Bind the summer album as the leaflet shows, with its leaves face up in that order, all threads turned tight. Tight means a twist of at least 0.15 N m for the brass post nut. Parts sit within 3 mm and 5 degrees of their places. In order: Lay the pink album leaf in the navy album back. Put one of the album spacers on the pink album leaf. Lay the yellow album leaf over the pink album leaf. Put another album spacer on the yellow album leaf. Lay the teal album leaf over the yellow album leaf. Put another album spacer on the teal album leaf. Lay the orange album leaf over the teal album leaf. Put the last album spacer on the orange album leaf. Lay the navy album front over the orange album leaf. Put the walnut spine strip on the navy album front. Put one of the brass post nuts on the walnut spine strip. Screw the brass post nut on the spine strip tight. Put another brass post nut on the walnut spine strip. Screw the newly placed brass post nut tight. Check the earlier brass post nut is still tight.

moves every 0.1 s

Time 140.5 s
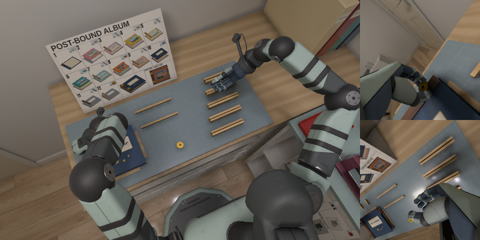C568 R532690360413528460519595525018t513524604i517554605m503554605r489555602e616653326 L416720308500600500596500527018t513475604i519445605m504445605r492464547e455630267

L500500499500528500500
L499500498500545499500
L499501498500553499500
L500501498500554499500e465496450
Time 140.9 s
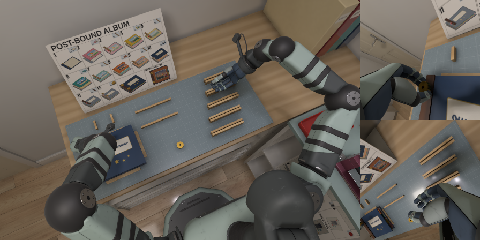C568 R532690360413528460519595525018t513524604i517554605m503554605r489555602e616653326 L416720308500600499592500461018t513475604i519445605m504445604r492464547e449624253

L500500498501553499500
L500500498501553500500
L500500498500553500500
L500500499500554500500
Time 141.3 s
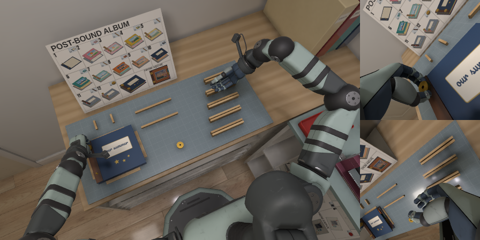C568 R531690360413528460519595525018t513524604i517554605m503554605r489555602e616653326 L416720308500600500535499406018t513475604i519445605m504445604r492464547e434628230

L500500499500555500500
L500499499500552500500
L500499499501534500500
hold
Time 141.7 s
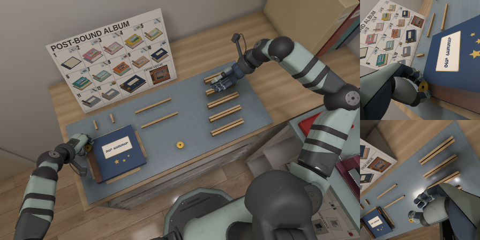C568 R531690360413528460519595525018t513524604i517554605m503554605r489555602e616653326 L416720308500600500476500403018t514475604i519445605m504445604r492464547e428635226

L501499499500502500500t499485496m501507498
hold
hold
hold
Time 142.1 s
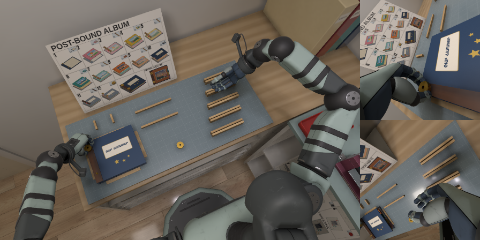C568 R531690360413528460519595525018t513524604i517554605m503554605r489555602e616653326 L416720308500600500475500403018t513476604i519445605m506445605r492464547e427635227

hold
L501500499
L502500499
hold
hold
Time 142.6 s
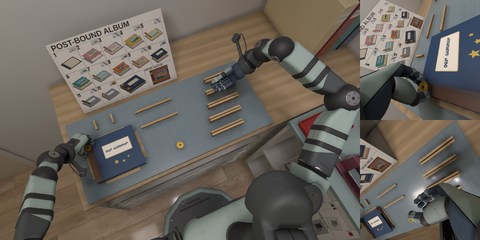C568 R531690360413528460519595525018t513524604i517554605m503554605r489555602e616653326 L416720308500600500475500403018t512476604i519446605m506445605r492464547e428635227

L501500499500523500500
L500501499500546500500
L499501500500553500500
L500501499500554500500
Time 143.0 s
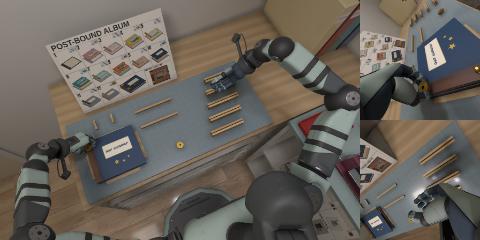C568 R531690360413528460519595525018t513524604i517554605m503554605r489555602e616653326 L415720308500600500428500431018t512476604i519446605m506445605r492464547e426639236

L500501499500555500500
L500501499500554500500
L500501499500554500500t502484495m499508497
L500500499500554500500
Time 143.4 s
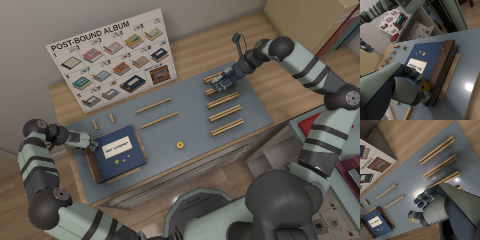C568 R531690360413528460519595525018t513524604i517554605m503554605r489555602e616653326 L415720308500600501400500507018t512476604i519446605m506445605r492464547e429649255

L500500499499554500500
L500501500499550500500e519518534
L500500499500531500500
L501500499500511500500
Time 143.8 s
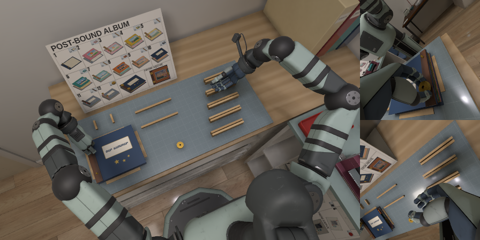C568 R532690360413528460519595525018t513524604i517554605m503554605r489555602e616653326 L415720308500600500427500568018t513475604i519445605m505445605r492464547e435655267

hold
hold
L501500499500496500500t500487496m500507498
L502500500500489500500t500495498i500503499m500503499
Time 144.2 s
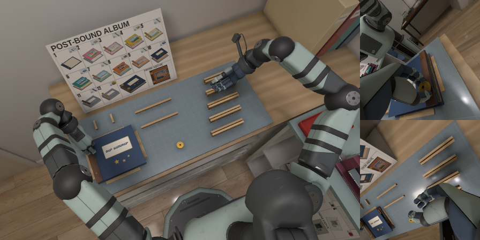C568 R532690360413528460519595525018t513524604i517554605m503554605r489555602e616653326 L415720308500600500426501568018t513475604i519445605m505445605r492464547e435655268

L502500499501471501500t500501500i500499500m500499500
L501500499501455501500
L500499499500448500500m500499500
L500499499500446500500t501500500i500499500m500499500
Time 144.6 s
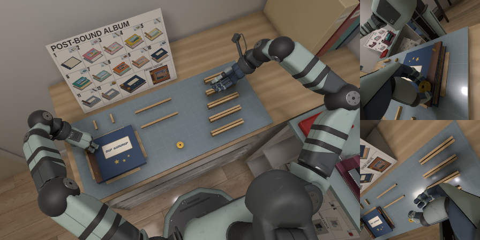C568 R531690360413528460519595525018t513524604i517554605m503554605r489555602e616653326 L415720308500600500401500514022t513477604i520443605m505444605r492464547e429650257

L501499498500446500500t500502500i500498500m500498500
L501499498500446500500t500503500i500496500m500497500
L501499499501446500500t500503500i500498500
L500499499501446501500r500501503e497485457
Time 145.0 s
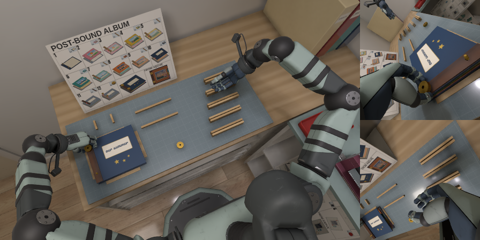C568 R531690360413528460519595525018t513524604i517554605m503554605r489555602e616653326 L416721308500600500423500436027t513480604i520440605m505441605r492464547e426640238

L500499499500446501500m500499500r500501504
L501499499500447500500t500501500r500500505
L501499499500446501500i500499500r500501505
L500499500500446501500r500501504
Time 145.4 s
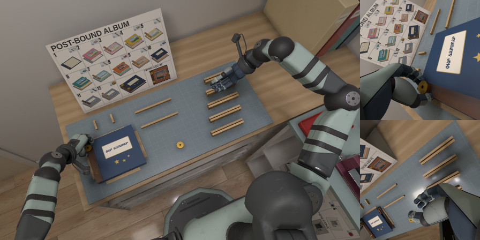C568 R531689360413528460519595525018t513524604i517554605m503554605r489555602e616653326 L416721308501600499495499400029t513481604i520440605m505440605r492465552e428634225

L501499500500447501500r500501503
L501499500500448501500
L501499500500449501500e527484543
L501499501501448501500r500500501
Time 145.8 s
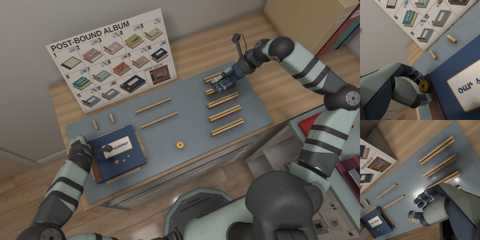C568 R531690360413528460519595525018t513524604i517554605m503554605r489555602e615653326 L416720308500600499561499421029t513481604i520439605m505440605r492466555e438626237

L501499500501447500500
L501499500500446500500
L501500500500445500500
L501500500500447500500
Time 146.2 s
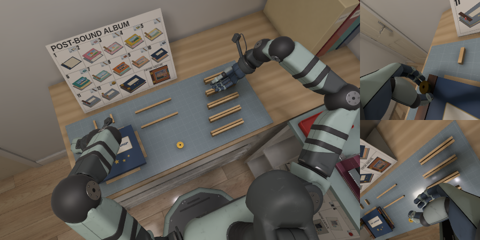C568 R532690360413528460519595525018t513524604i517554605m503554605r489555602e616653326 L416720308500600500599500489029t513481604i520439605m505440605r492466556e451627259

L501500500500464500500
L501500499500486500500
hold
hold
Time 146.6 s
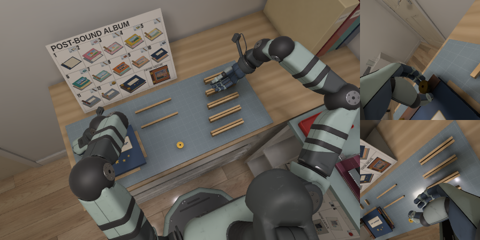C568 R532690360413528460519595525018t513524604i517554605m503554605r489555602e616653326 L416720308500600500595500532029t513481604i520439605m505440605r492466556e455630267

hold
L500500500
hold
L499500500
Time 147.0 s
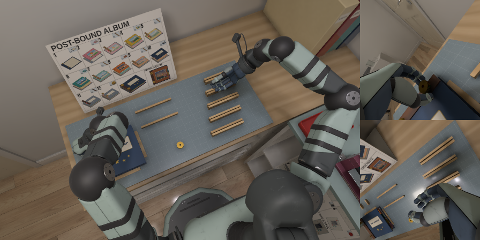C568 R532690360413528460519595525018t513524604i517554605m503554605r489555602e616653326 L416720308500600500595500532029t513481604i520439605m505440605r492466556e455630267

L498500499
hold
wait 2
Lt499497500i500502500m500502500
L500499498500501500500t499495500i500504500m500505500
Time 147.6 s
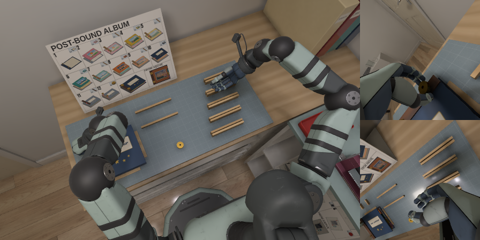C568 R532690360413528460519595525018t513524604i517554605m503554605r489555602e616653326 L416720309500600500595500532029t513481604i520440605m505440605r492466556e455631267

hold
L500499499500501500500t500495500i500504500m501505500
L500500499500504500500i500504500m501500500
L500500499500510500500t500501500i500504500
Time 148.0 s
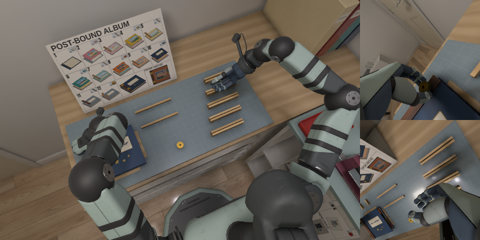C568 R532690360413528460519595525018t513524604i517554605m503554605r489555602e616653326 L416720308500600500596500528021t512477605i520444605m506444606r492466556e455630266

L500500499500527500500t501494498i500501499m500504498r500500499
L499500498500545500500t501488496i499503498m499508497r500500497
L499500497501553499500t501487496i499503499e470488454
L499500497501554499500
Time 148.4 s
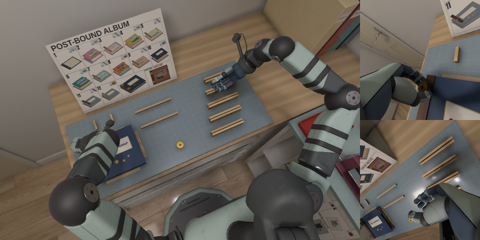C568 R532690360413528460519595525018t513524604i517554605m503554605r489555602e616653326 L416720308500600499595500470019t514476604i519445604m505444605r492466553e447625252

L499500498501553500500t499487496i500505499r500500498
L499500499500552500500t499485495i500507498m500508497r500500498
L498500499500553500500t498485495r500500498
L498500499500554499500r500500498
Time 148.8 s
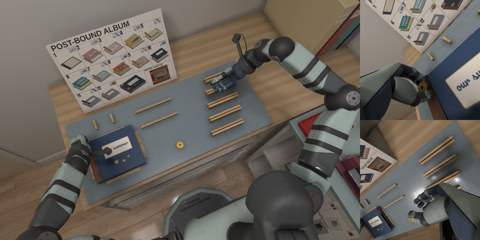C568 R532690360413528460519595525018t513524604i517554605m503554605r489555602e616653326 L416721308500600499544499410018t514475604i520446604m505445605r492466551e433628230

L498499500501554499500i499505499r500500498e478523481
L498499500501554500500
L498499500501555500500r500499498
L498499500500555500500
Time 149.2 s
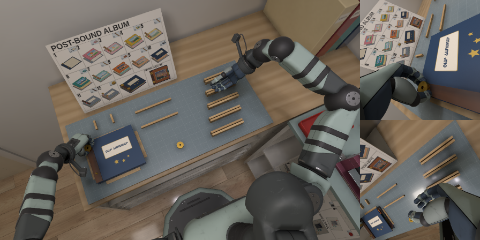C568 R531689360413528460519595525018t513524604i517554605m503554605r489555602e616653326 L416721308500600500464500407018t514476604i520446605m505445605r492466549e427636228

R501500500 L498499501500555500500
L499499501500555500500
L500499501500555500500t497484495r500499499
L500499501500554500500
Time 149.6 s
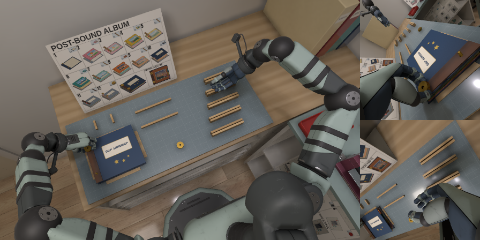C568 R531690360413528460519595525018t513524604i517554605m503554605r489555602e616653326 L415721308500600501407500464018t514476604i520446605m505445605r492465548e427643245

L500499501499554500500
L501499501499555500500
L502499501500555500500
L502499501500552500500
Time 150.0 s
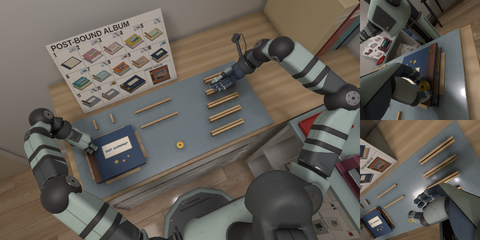C568 R531690360413528460519595525018t513524604i517554605m503554605r489555602e616653326 L415721308500600501410500544018t514475604i520445605m505444605r492464547e431654263

L502499501499534500500
L502499500499513501500
Lt497486496i499507498m500509497
hold
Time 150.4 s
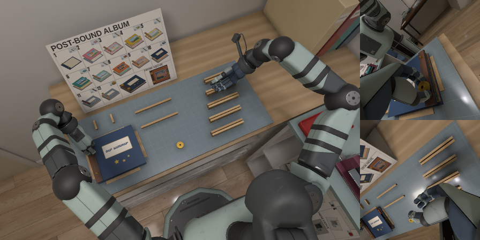C568 R531690360413528460519595525018t513524604i517554605m503554605r489555602e616653326 L415721308500600500428500569018t513475604i520445605m505444605r492464547e435656268

L502499500t498489497i499505499m500508498
L502499500499496500500t500496499i500502500m500503499
L502499500500490500500t501500500i500499500m499500500
L502499500500474501500t501500500i500499500m500499500
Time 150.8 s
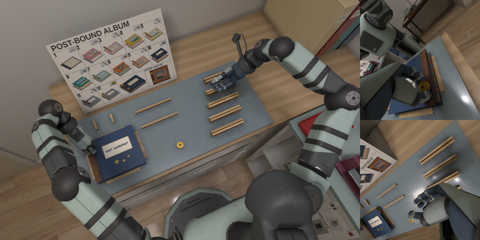C568 R532690360413528460519595525018t513524604i517554605m503554605r489555602e616653326 L415721308501600500423500564019t513476604i521445605m505443605r492464547e434656267

L501499499499456501500t500501500i500499500
L500499498500448500500i499499500m500499500
L500499498500446500500t500502500i499498500m500497500
L500499498500446500500t501503499i499497499
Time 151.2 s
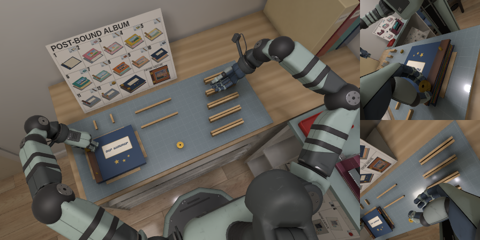C568 R532690360413528460519595525018t513524604i517554605m503554605r489555602e616653326 L415721308500600500400500495023t513478604i520442605m505442606r492464547e428648253

L501499499500446500500t501503499e492478457
L501499499500446501500t500502500i500499500r500500501
L500499498500447501500r500501504
L500499499501446501500t499501501r500502505
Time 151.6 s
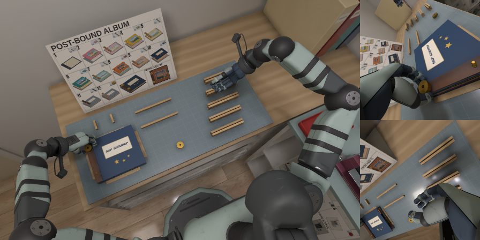C568 R532690360413528460519595525018t513524604i517554605m503554605r489555602e616653326 L415721308500600499436500423028t513480604i520440605m505440606r492464548e426639234

L501500499500446501500r500502506
L501499499500446500500t500501500e506489482
L500499500500446501500t500501500r500500503
L500499500500447501500
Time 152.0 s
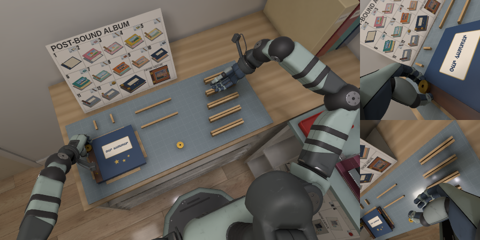C568 R531690360413528460519595525018t513524604i517554605m503554605r489555602e616653326 L415721308500600499514499401029t513481604i520440605m505440606r492466554e429633226

L501499500501448501500
L502499500500448501500
L502499501500449500500
L501499501500448500500e533496555
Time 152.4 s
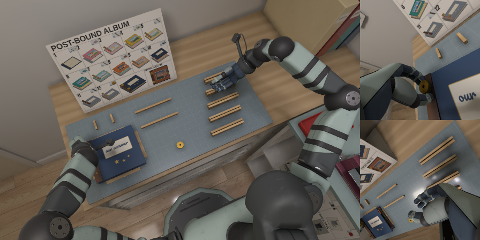C568 R532690360413528460519595525018t513524604i517554605m503554605r489555602e616653326 L416720308500600500580499440029t513482605i520440605m505440606r492466555e441625242

L501499500500446501500
L501500500500445501500
L501500500500446500500
L501500499500462500500
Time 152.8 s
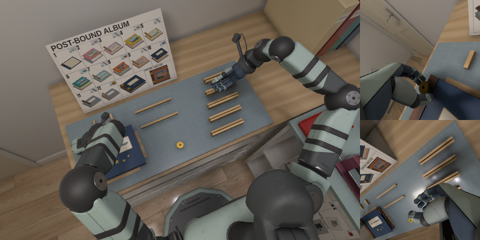C568 R532690360413528460519595525018t513524604i517554605m503554605r489555602e616653326 L416720308500600500598500518029t513482605i520440605m505440606r492466555e453629264

L501500499500484500500
hold
hold
hold
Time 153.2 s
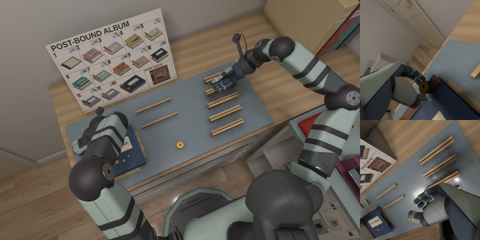C568 R532690360413528460519595525018t513524604i517554605m503554605r489555602e616653326 L416720308500600500595500532029t513482605i520440605m505440606r492466555e455631267

hold
Lt500497500i500502500m500503500
Lt500495500i500505500m500506500
L499499498501501500500t500495500
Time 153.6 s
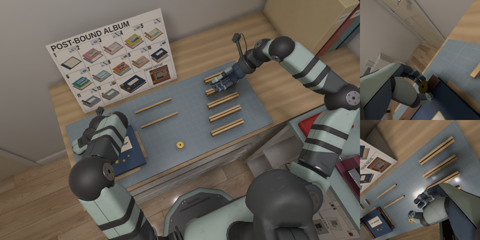C568 R532690360413528460519595525018t513524604i517554605m503554605r489555602e616653326 L416720309500600500595500531025t513479605i520442605m505442606r492466555e455631267

L499499498501502500500t500495500i500505500m500501500
L500500499500504500500t500499500i500501500m500502499
L501500499500509500500t500493498i499503499m500505498r500500499
L500500499500527500500t501487496i499505498m500508497r500500497
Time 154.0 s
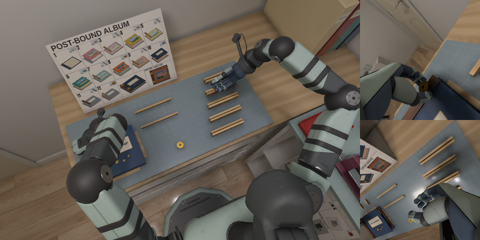C568 R532690360413528460519595525018t513524604i517554605m503554605r489555602e616653326 L416720308500600500597500524020t513477605i520444605m505444606r492466555e454630265

L499500498500545500500t501487496i499506498
L499500497500553500500t500487496m500507497e471489454
L499500497500554500500t500486495i499506498m500507497r500500498
L499500498501553499500t499486495m500508497r500500498
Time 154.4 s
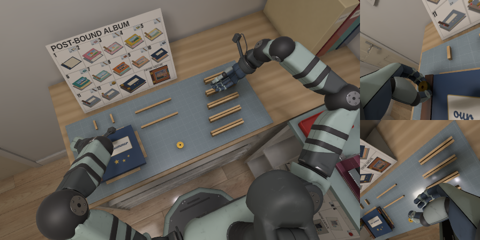C568 R532690360413528460519595525018t513524604i517554605m503554605r489555602e616653326 L416721308500600499587500451018t514475604i520445605m505445605r492466552e443625246

L498500499501552499500r500500498
L498499499500553500500r500500498
L499499499500554500500
L499500500501555499500t498486496r500499498
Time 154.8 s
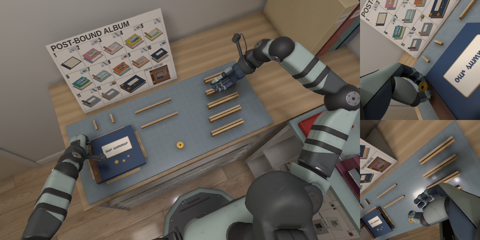C568 R532690360413528460519595525018t513524604i517554605m503554605r489555602e616653326 L416721308500600499525499403017t514475604i519446604m505445605r492466549e430631227

L498499500501555499500
L498499500500555500500
L499499500500555500500
L499499500500554500500t498485495i500505499m499507498r500499499
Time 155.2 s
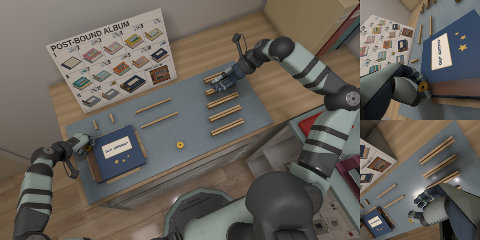C568 R532690360413528460519595525018t513524604i517554605m503554605r489555602e616653326 L415721308500600500454500411018t514476604i519446604m506445605r492465548e426638232

L499499500500554500500
L499499500500555500500
L500499501500555500500
L501499501500554500500
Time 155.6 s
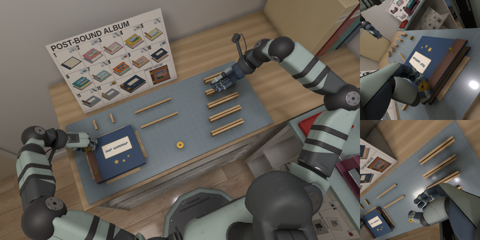C568 R531690360413528460519595525018t513524604i517554605m503554605r489555602e616653326 L415721308500600501401500484017t514475604i520445605m505445606r492464547e427646250

L501499501499554500500t497487496m500508497
L501499500499555500500e518522541
L502499500499552500500
L502499500499534500500
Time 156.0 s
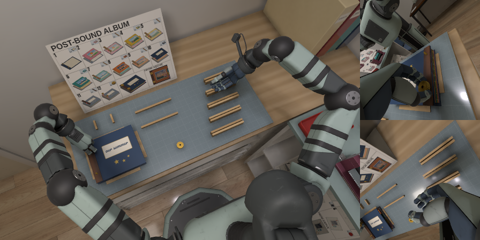C568 R531690360413528460519595525018t513524604i517554605m503554605r489555602e616653326 L415721308501600500420500560017t514475604i520445605m505445606r492464547e434654266

L501499500500513501500
hold
hold
L501499500499496500500t497490497i499505499m500507497
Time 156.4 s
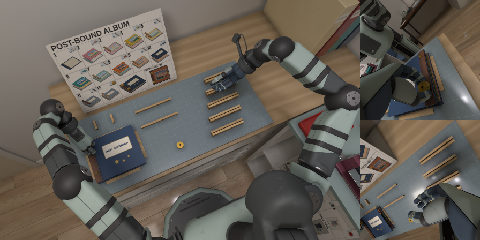C568 R532690360413528460519595525018t513524604i517554605m503554605r489555602e616653326 L415721308500600501428500569017t513475604i520445605m505444606r492464547e435655268

L501499500499489500500t499496499i500502500m500503499
L501499499500472501500t501500500i500499500m500499500
L501499499500455501500t501501500
L501499499500447500500i500499500
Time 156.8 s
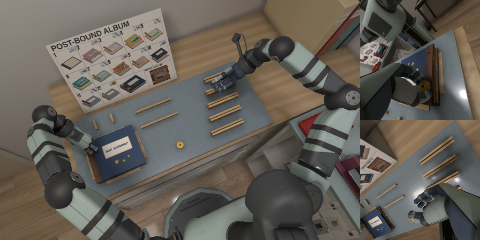C568 R532690360413528460519595525018t513524604i517554605m503554605r489555602e616653326 L415721308500600500406500534021t513476604i521443605m505442606r492464547e431652261

L500499499500445500500t500501500m500499500
L500499498500446500500t500502500i500498500m500497500
L501499498500446500500t500503500i499497500
L501499499500446500500i499497499e494483456
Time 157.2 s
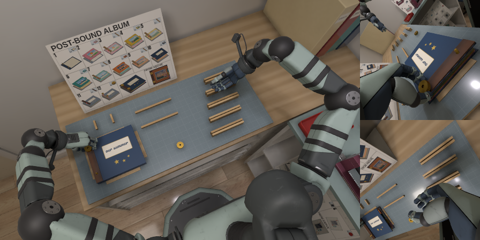C568 R532690360413528460519595525018t513524604i517554605m503554605r489555602e616653326 L415721308500600500412500453025t513478604i521441605m505440606r492464547e426642243

L500499499500446501500i500499500m500499500r500501501
L500499499500446501500t500502500r500501504
L501499499501446501500
L501500499500447501500i499500500r500501505
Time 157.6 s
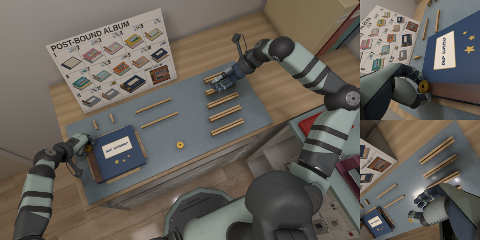C568 R532690360413528460519595525018t513524604i517554605m503554605r489555602e616653326 L415721308500600499465500406028t513480604i521440605m505440606r492465549e427636226

L500499500500447501500r500501504
L500499500500447501500r500501504e515484514
L501499500501448501500
L501499500501448501500
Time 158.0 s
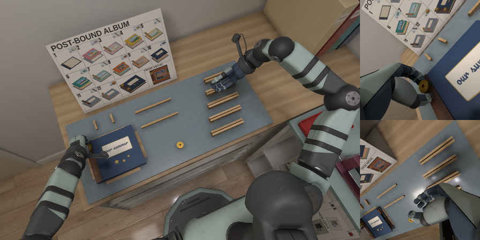C568 R531690360413528460519595525018t513524604i517554605m503554605r489555602e615653326 L415721308500600500553500415029t513481604i520440605m505440606r492466555e433629231

L501499500500448500500
L502499501500447500500
L501499501500446500500
L501500500500445500500
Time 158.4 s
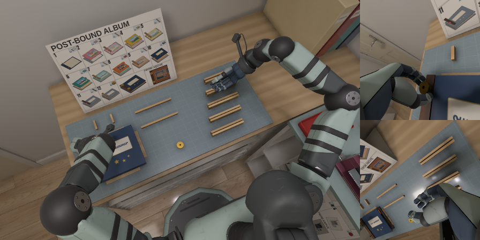C568 R532690360413528460519595525018t513524604i517554605m503554605r489555602e616653326 L415720308500600500598500479029t513481604i520440605m505440606r492466555e448626254

L501500499500447500500
L502500499500464500500
L501500499500486500500
hold
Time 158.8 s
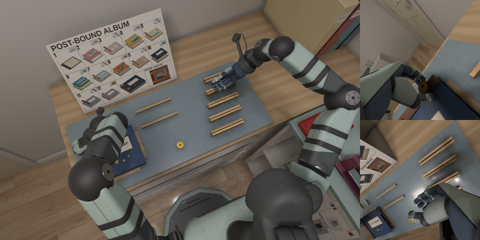C568 R532690360413528460519595525018t513524604i517554605m503554605r489555602e616653326 L416721309500600500595500531029t513481604i520440605m505440606r492466555e454631267

hold
hold
L500500500
Lt500499500i500503500m501504499
